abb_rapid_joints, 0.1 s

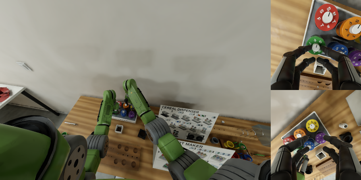R joints -37 16 49 36 135 126 -61, 499 113 192, 0 0 -100, -60 -80 0, 40, tips 18 -28 147, 18 28 147, -18 28 147, -18 -28 147. L joints 9 -25 67 54 140 118 -124, 452 254 111, 0 0 -100, 24 -97 0, 21, tips 18 19 147, 18 -19 146, -18 -8 144, -18 10 143. Torso joints 816. Base. Camera 109 14 878, 63 10 -77, 16 -99 0
T_ROB_R: MoveAbsJ [-36.7,15.6,49.4,36.2,135.3,126.0,-61.2], vmax, fine, tool0;
T_ROB_R: g_MoveTo 40.4;
T_ROB_R: Set_thumb [18.4,-28.2,146.8];
T_ROB_R: Set_index [18.4,28.2,146.6];
T_ROB_R: Set_middle [-18.4,27.7,146.5];
T_ROB_R: Set_ring [-18.4,-27.6,146.6];
T_ROB_L: MoveAbsJ [8.6,-25.1,67.1,53.7,140.3,117.9,-124.5], vmax, fine, tool0;
T_ROB_L: g_MoveTo 21.5;
T_ROB_L: Set_thumb [18.4,18.7,146.6];
T_ROB_L: Set_index [18.4,-18.8,146.5];
T_ROB_L: Set_middle [-18.4,-7.9,143.5];
T_ROB_L: Set_ring [-18.4,9.8,143.3];
Set_torso [815.6];
Set_base [0.0,0.0,0.0];

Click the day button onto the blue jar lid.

T_ROB_R: g_MoveTo 40.6;
T_ROB_R: Set_thumb [18.3,-28.3,147.1];
T_ROB_R: Set_index [18.4,28.3,146.6];
T_ROB_R: Set_middle [-18.4,27.8,146.5];
T_ROB_R: Set_ring [-18.4,-27.7,146.6];
T_ROB_L: MoveAbsJ [8.6,-25.3,67.7,53.8,140.0,118.5,-124.8], vmax, fine, tool0;
T_ROB_L: g_MoveTo 27.0;
T_ROB_L: Set_thumb [18.4,21.0,146.6];
T_ROB_L: Set_index [18.4,-22.8,146.5];
T_ROB_L: Set_middle [-18.4,-11.1,143.5];
T_ROB_L: Set_ring [-18.4,13.0,143.4];
Set_base [0.0,0.1,0.0];
